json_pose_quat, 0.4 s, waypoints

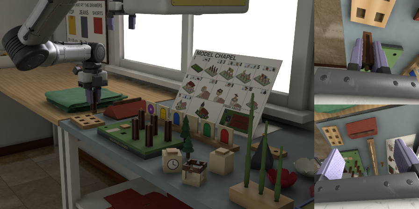R 640 -200 359, 0 0 -100, 0 -100 0, 94. L 447 51 113, 0 0 -100, -5 -100 0, 18. Base. Camera -781 705 459, 76 -59 -26, -61 -79 1
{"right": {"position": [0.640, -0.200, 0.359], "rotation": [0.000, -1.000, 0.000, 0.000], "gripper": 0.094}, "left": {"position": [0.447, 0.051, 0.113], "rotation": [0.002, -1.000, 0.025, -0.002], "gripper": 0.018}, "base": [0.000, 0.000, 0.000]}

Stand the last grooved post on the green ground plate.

{"right": {"position": [0.640, -0.200, 0.358]}, "left": {"position": [0.297, 0.037, 0.117], "rotation": [0.004, -1.000, 0.011, -0.001], "gripper": 0.000}}
